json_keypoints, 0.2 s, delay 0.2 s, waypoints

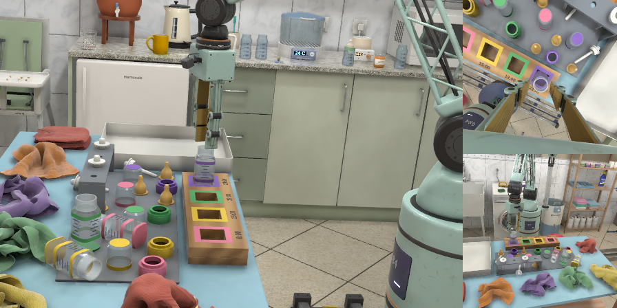R 627 -247 173, 1 0 -100, 36 -93 0, 59. Base. Camera 732 1453 683, -10 -95 -31, -99 8 8
{"arm": {"points": [626.8, -247.8, 293.4, 613.4, -210.8, 173.5, 641.5, -284.1, 173.4]}, "base": [0.0, 0.0, 0.000]}

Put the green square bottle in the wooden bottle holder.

{"arm": {"points": [672.9, -181.5, 323.4, 658.4, -142.1, 203.7, 687.2, -219.4, 203.2]}, "base": [0.0, 0.2, 0.000]}
